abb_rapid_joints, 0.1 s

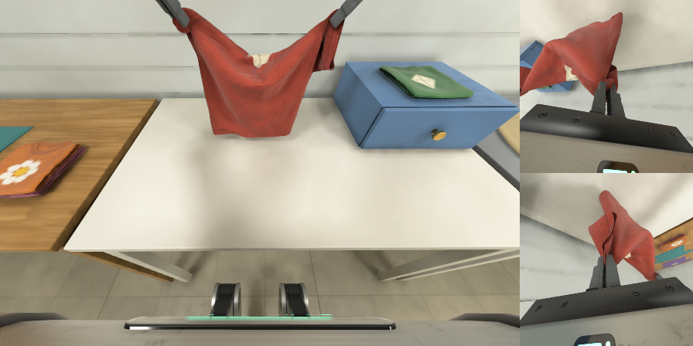R joints 113 35 -92 60 121 -77 -30, 600 -165 1132, 30 52 -80, -85 53 2, 2. L joints 112 36 -86 68 104 -79 2, 598 168 1133, 41 -36 -84, 57 82 -7, 5. Torso joints 349. Base. Head 0 52. Camera 116 0 1215, 62 0 -78, 0 -100 0
T_ROB_R: MoveAbsJ [113.0,35.1,-92.1,60.3,120.7,-77.4,-29.6], vmax, fine, tool0;
T_ROB_R: g_MoveTo 2.4;
T_ROB_L: MoveAbsJ [111.6,35.7,-85.7,68.2,104.1,-79.3,2.1], vmax, fine, tool0;
T_ROB_L: g_MoveTo 5.4;
Set_torso [348.9];
Set_base [0.0,0.0,0.0];
Set_head [0.1,51.6];

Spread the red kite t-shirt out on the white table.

T_ROB_R: MoveAbsJ [110.2,31.8,-90.5,52.0,120.5,-74.9,-31.0], vmax, fine, tool0;
T_ROB_R: g_MoveTo 0.4;
T_ROB_L: MoveAbsJ [109.2,33.1,-84.7,62.2,102.0,-75.1,-2.6], vmax, fine, tool0;
T_ROB_L: g_MoveTo 4.2;
Set_base [-0.1,0.0,0.0];
